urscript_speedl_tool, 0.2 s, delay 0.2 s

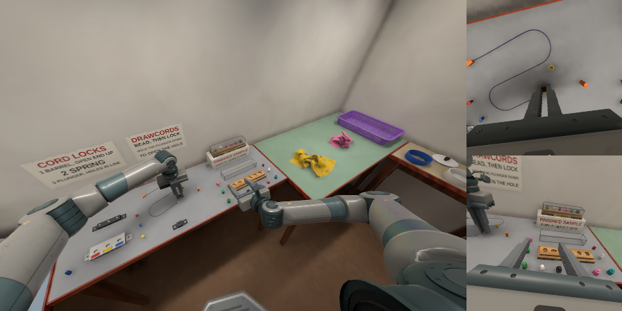R 25 605 461, -40 42 81, 89 0 45, 75. L -284 712 467, 0 100 0, 90 0 45, 12. Base. Camera 731, 0 67 74, 100 0 0

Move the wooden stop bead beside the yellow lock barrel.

speedl(in_tool([0.000, 0.000, 0.000, 0.00, 0.00, 0.00]), a=5) # right
rq_move(106) # right
speedl(in_tool([0.000, 0.000, 0.002, 0.00, 0.00, 0.00]), a=5) # left
rq_move(255) # left
set_base([0.000, 0.000, 0.00])
